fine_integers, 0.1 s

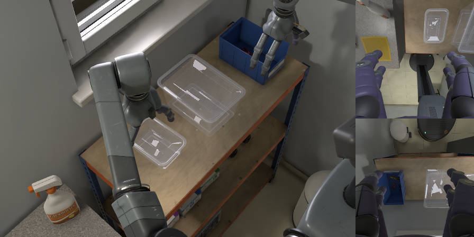R 510 -345 1309, 0 0 -100, 0 100 0, 151, tips 22 -87 176, 22 87 176, -22 87 176, -22 -87 176. L 590 180 1360, 0 0 -100, 0 -100 0, 151, tips 22 88 176, 22 -88 176, -22 -88 176, -22 88 176. Camera 38 614 2441, 39 -41 -83, -74 -67 -2
51035,-34470,130882,18,31415,1,15130,2211,-8739,17601,2211,8718,17607,-2211,8718,17607,-2211,-8718,17607,59018,18031,136011,31410,17,-1,15130,2211,8759,17590,2211,-8761,17589,-2211,-8762,17588,-2211,8767,17586

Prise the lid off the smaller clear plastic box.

51035,-34470,130882,18,31415,1,15130,2211,-8739,17601,2211,8718,17607,-2211,8718,17607,-2211,-8718,17607,59018,18031,136011,31410,17,-1,15130,2211,8759,17590,2211,-8761,17589,-2211,-8762,17588,-2211,8767,17586
